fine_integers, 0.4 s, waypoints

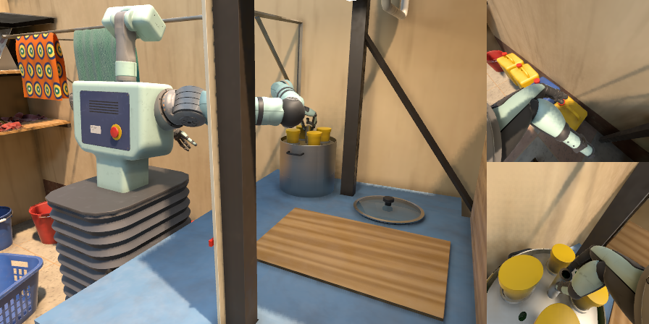R 602 -408 1022, 33 8 -94, 33 -94 4, 7, tips 13 26 104, 13 54 105, 5 38 53. L 436 80 929, 44 -57 -70, -47 -81 36, 81, tips 13 10 103, 18 -89 104, 3 -90 105. Base. Camera -728 -906 1298, 82 50 -29, 52 -86 -2
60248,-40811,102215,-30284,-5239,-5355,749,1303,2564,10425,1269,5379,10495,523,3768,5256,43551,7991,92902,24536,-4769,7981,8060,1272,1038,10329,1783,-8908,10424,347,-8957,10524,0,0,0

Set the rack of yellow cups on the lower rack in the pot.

60193,-40774,101546,-30288,-5243,-5376,0,1768,5668,8921,1878,2384,8995,522,3773,5253,43499,8024,92927,24537,-4769,7981,8060,1270,1032,10331,1783,-8904,10426,347,-8953,10525,6,-18,1
